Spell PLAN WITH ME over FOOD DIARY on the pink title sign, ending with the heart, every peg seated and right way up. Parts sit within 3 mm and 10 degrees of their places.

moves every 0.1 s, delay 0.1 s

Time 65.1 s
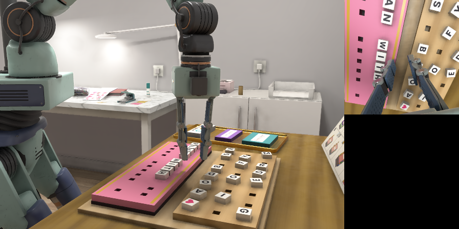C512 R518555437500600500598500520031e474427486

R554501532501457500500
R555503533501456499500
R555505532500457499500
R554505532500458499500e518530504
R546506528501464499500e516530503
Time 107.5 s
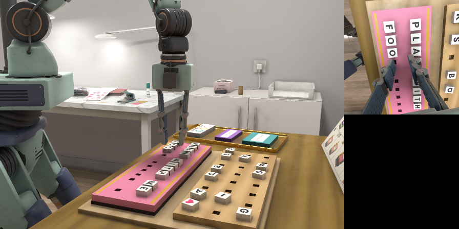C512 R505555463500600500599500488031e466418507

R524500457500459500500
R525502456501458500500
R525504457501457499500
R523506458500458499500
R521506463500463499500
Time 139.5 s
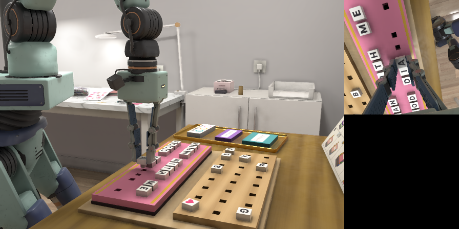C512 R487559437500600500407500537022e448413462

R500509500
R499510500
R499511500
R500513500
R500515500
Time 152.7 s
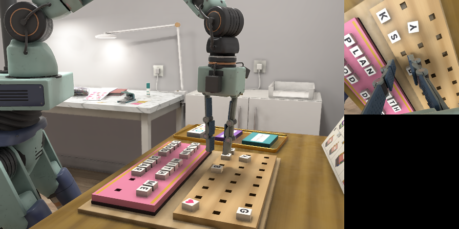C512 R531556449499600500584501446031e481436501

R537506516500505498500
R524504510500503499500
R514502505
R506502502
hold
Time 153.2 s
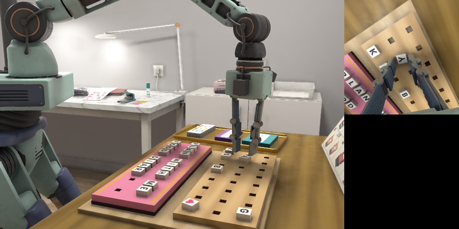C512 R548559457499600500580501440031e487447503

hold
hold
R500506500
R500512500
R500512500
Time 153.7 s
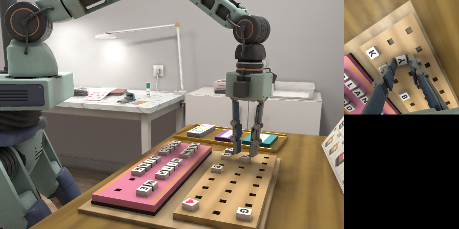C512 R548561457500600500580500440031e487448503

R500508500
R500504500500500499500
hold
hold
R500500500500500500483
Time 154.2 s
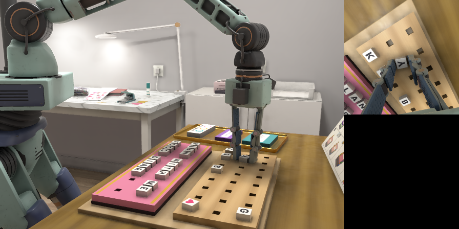C512 R548564457500600500580500440031e488449503

hold
hold
hold
hold
hold
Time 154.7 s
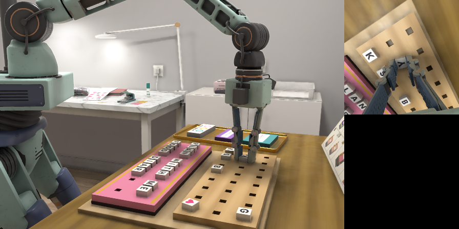C512 R548564457500600500580500440022e488449503

hold
hold
R500496500500495500500
R500492500500491500500
R499488500500493500500
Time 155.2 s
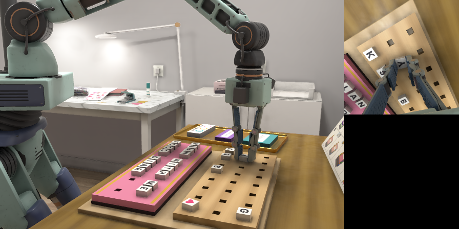C512 R549563457500600500583500444022e488449503

R499485500
R498484499500496500500
R495485497500492501500
R487489493500482501500
R480493490500472500500
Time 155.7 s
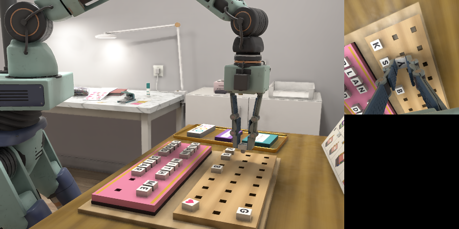C512 R547555456500600500590500456022e485443502

R475497487501464500500
R471499485501459500500
R469500484500456500500e486479483
R468499485500455500500e485480483
R469500485500455501500
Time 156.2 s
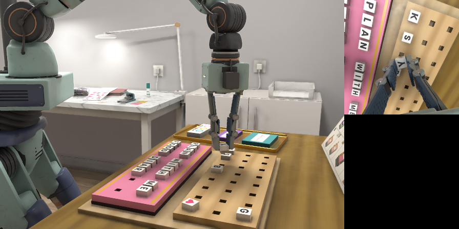C512 R532554448501600500596499528022e478432494

R469500484500455501500
R469500484500455500500
R469500484501455500500
R469500484501455501500
R469500484500455501500
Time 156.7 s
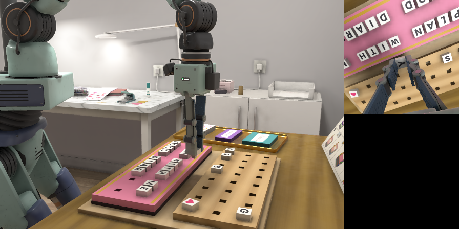C512 R514554439500600500542500591022e469422482

R470500485500455500500
R470499484500455500500
R469500484500456500500
R469501484501456500500
R470502484501456500500
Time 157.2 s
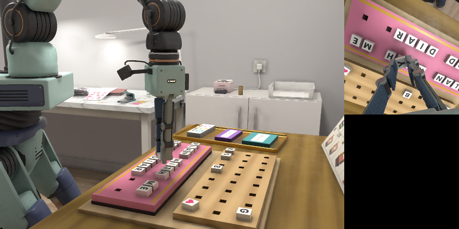C512 R497554431500600500459500591022e456416469

R471503485500457500500
R474503487500462500500
R479503489500469500500
R485503492500479500500
R491502496500488500500
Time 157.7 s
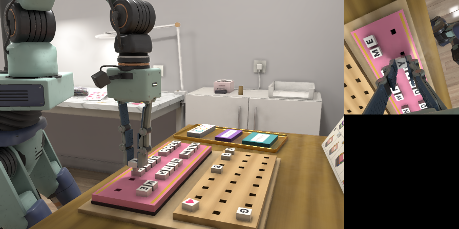C512 R483556423500600500410500543022e445414458

hold
R500500500500499501500
hold
R500500500500500500500
R500501500
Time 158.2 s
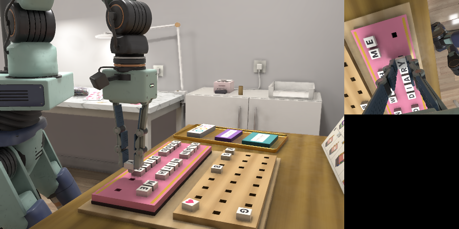C512 R482556423500600500407500537022e444414456

R501505500
R502510499
R501510499
R500509500
R500509501
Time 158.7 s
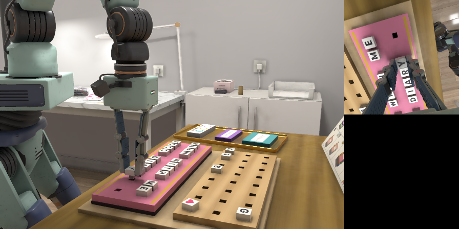C512 R482560423500600500407500537022e445416454

R500509500
R500511500
R500513500
R500514500
R500518500
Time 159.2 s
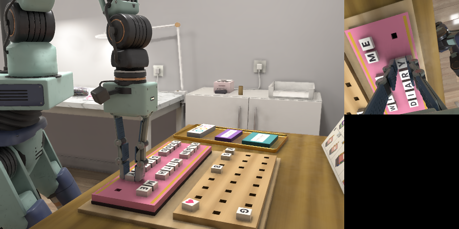C512 R482562423500600500407500537022e447418453

R500519500
hold
hold
R500510500
R500502500
R500501500
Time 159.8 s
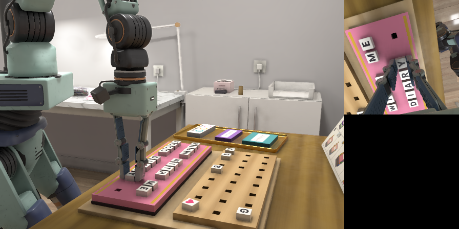C512 R482562423500600500407500536022e447418453

R500500500
hold
hold
R500500500500500500510
R500501500500500500509
hold
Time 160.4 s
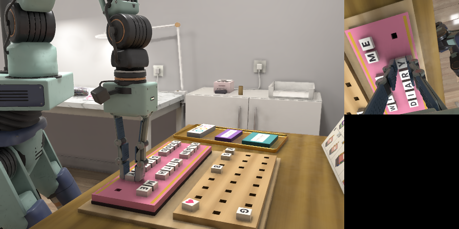C512 R482562423500600500407500536024e447417453

hold
hold
hold
R500494500e499496505
R500488500e497493507
R501487499e495493506
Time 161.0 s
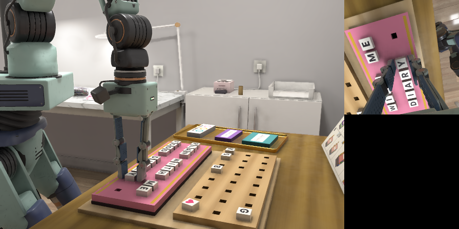C512 R482562423500600500407500537031e447417454

R504488496500501500500e496496504
R512491488500503500500e501502499
R520494480500505500500e508508494
R528499473501507500500e514515489
R534502467500509500500
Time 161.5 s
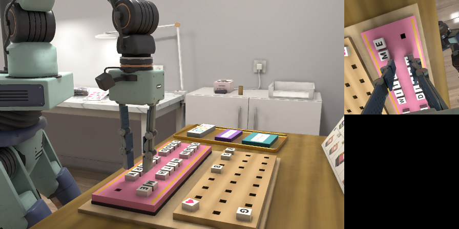C512 R486556419500600500408500539031e447416454

R536504464500510500500
R536505464500509500500
R533506467499508499500
R528506473499507499500
R518504482499505499500
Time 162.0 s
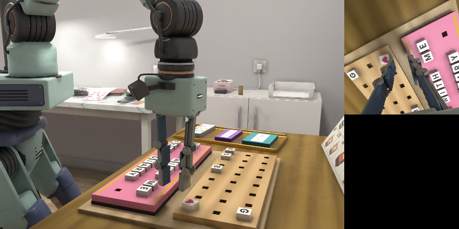C512 R506558399500600501417499555031e457431446

R509503490
R504501496499501499500
hold
hold
hold
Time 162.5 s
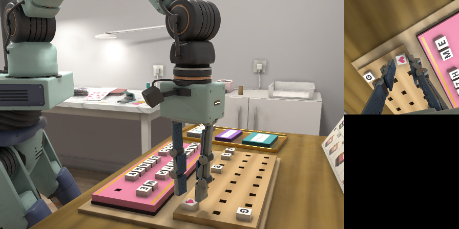C512 R511559394500600500420500559031e460437443

R500506499500501500500
R500512499
R500513500
R501509500
hold
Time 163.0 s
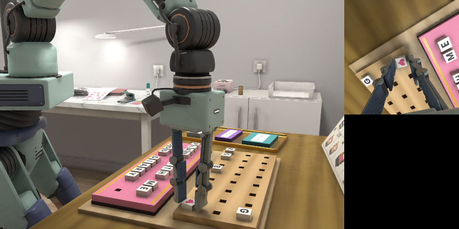C512 R511563394500600500420500560031e461439443

R500501500
R500500500500501500483
hold
hold
hold
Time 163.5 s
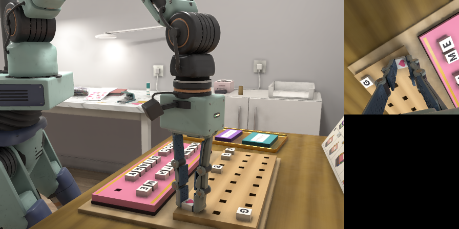C512 R511564394500600500421500561024e461440442

hold
hold
hold
hold
R500496500500495500500
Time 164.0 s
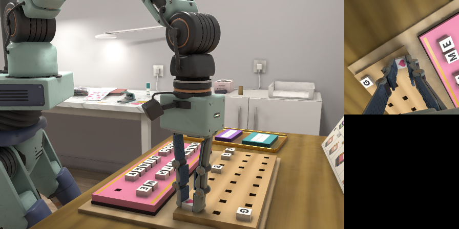C512 R511564394500600500421500561022e461440442

R500492500500490500500
R500488500500493500500
R499486500
R498484501500503500500
R497486502500508500500
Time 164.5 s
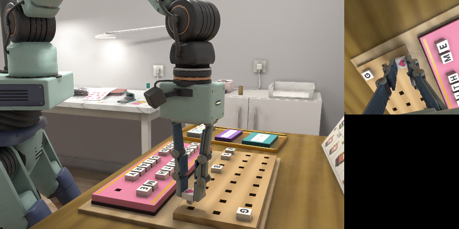C512 R511558394501600500416501554022e460437443

R493489503500518501500
R489492505500528501500
R486496507500535500500
R483499507500541500500
R482500507500543501500
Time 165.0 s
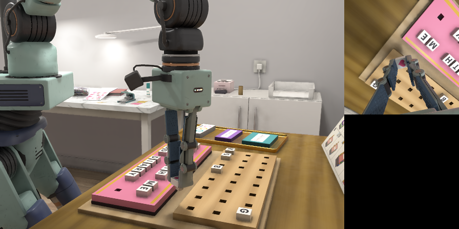C512 R505554396500600500451501587022e459431448

R482500508500543501500
R483500508500544500500
R482500508500544500500
R481501508500545501500e505494516
R482500509500544501500e506495516
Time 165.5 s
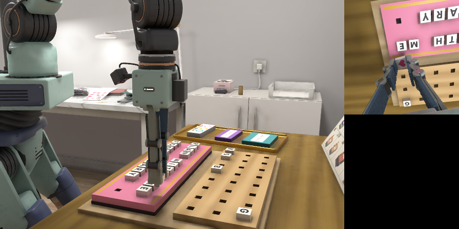C512 R495554400500600500532500595022e459426455

R482500509500544501500e504495514
R482500508500544500500e503496513
R482501508500545500500e504497513
R482501508500544501500e505497512
R482502508500544501500e505498511
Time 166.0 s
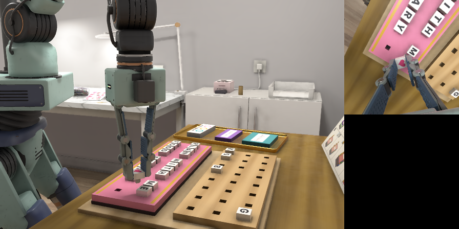C512 R485554405500600500592500538022e462423463

R483503507500543500500e505500511
R485504507500538500500e505501510
R488503506500530500500e505501507
R491503504500521501500
R495502502500512501500
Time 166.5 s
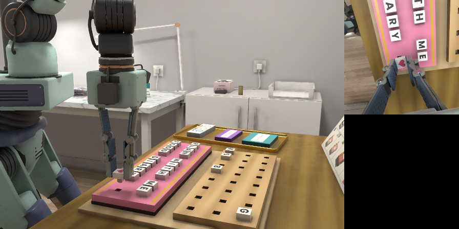C512 R477556409500600500595500470022e464422468

hold
R500500500500501500500
hold
R500500500
hold
R500505499
R500510499500500499500
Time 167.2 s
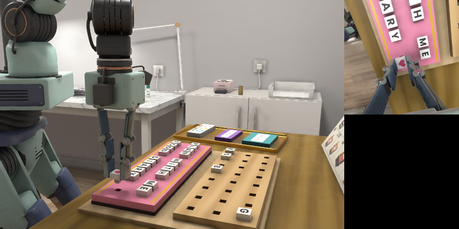C512 R476556409500600500593500464022e465423469

R500510499
R500509500
R500509500
R500510500
R500510500
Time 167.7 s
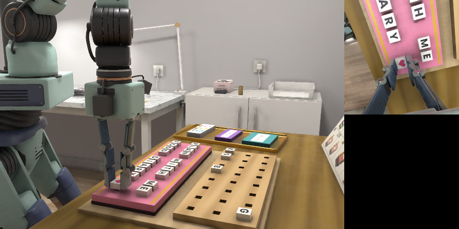C512 R476561409500600500593500464022e466425466

R500511500
R500515500
R500519500
hold
hold
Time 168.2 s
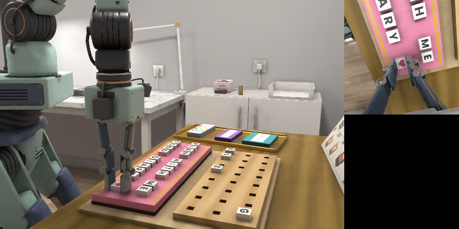C512 R476562409501600499593499464022e467426465

R500510500
R500502500
R500500500
hold
hold
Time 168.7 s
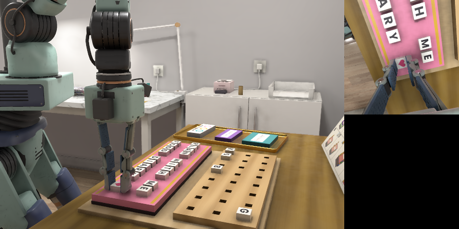C512 R476562409501600499593499464022e466426466

R500500500501500500510
R500500500501500500509
hold
hold
hold
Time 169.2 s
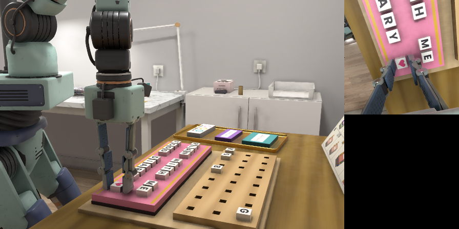C512 R476562409501600500593500464031e466426465

hold
R500496500
R500490500
R500481501
R501474502500500500540
R503469505500500501540
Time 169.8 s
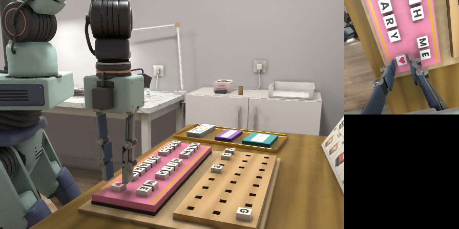C512 R476556409501600500593499464031e465423468

R505466509500500501540
R509464514500500500540
R511463518500500500540
R511466519500500500540
R510470517500500500540
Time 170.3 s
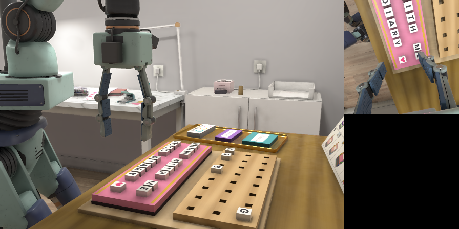C512 R481536416501600500593499464083e458413480

R507478513500500501540
R505486508501500501534
R503494503
hold
R500500500
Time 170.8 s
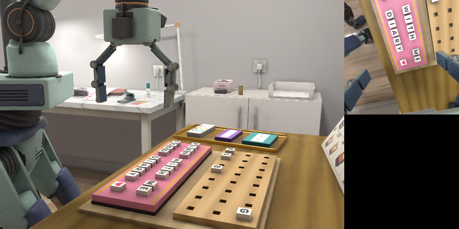C512 R484527421500600500593500464138e453408487

hold
hold
hold
hold
hold
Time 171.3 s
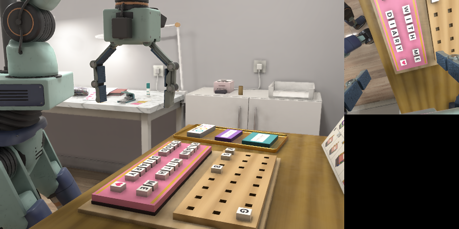C512 R484528421500600500593500464138e453408487

hold
hold
hold
hold
hold
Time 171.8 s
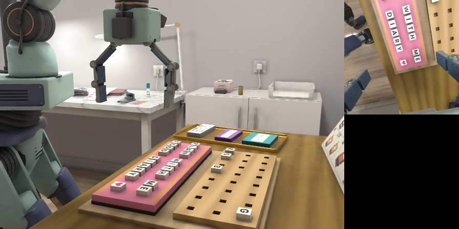C512 R484528421500600500593500464138e453408487

done
